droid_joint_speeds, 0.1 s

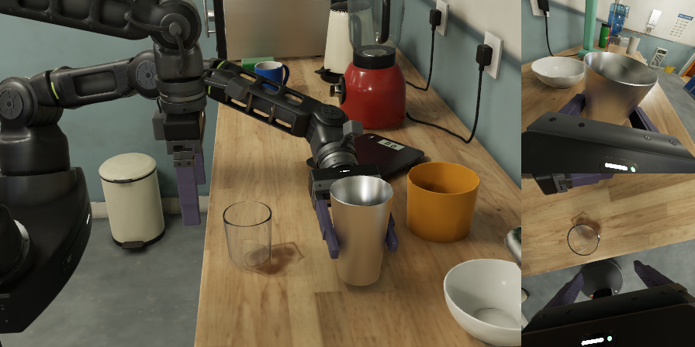R joints -84 13 -79 107 -8 73 7, 434 -200 157, 0 0 -100, 0 -100 0, 110. L joints -19 76 -5 41 64 57 79, 682 -244 81, 9 -93 -34, -100 -10 0, 78. Torso joints 543. Camera 535 -975 590, 0 89 -46, 100 -3 -5

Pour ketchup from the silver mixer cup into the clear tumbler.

[0.00, 0.00, 0.00, 0.00, 0.00, 0.00, 0.00, 0.00, 0.00, -0.31, -0.05, 0.09, -0.14, 0.24, 0.06, 0.38, 0.000]
